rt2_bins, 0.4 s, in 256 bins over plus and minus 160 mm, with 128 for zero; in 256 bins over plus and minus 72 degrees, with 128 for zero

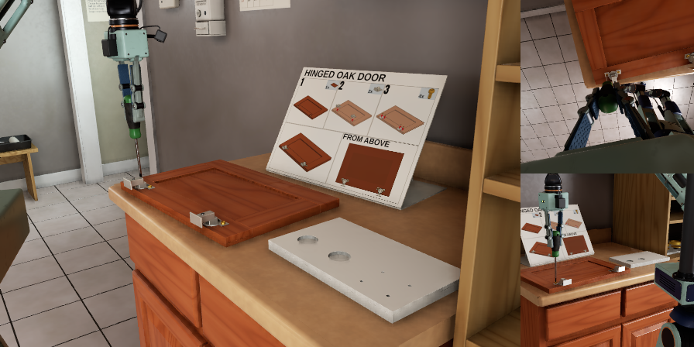R 274 505 195, 1 -2 -100, 48 -88 2, 31. Base. Camera 319 -657 378, 20 93 -29, 98 -22 -3

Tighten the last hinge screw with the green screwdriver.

0 127 129 125 129 127 55 213 128 128 128
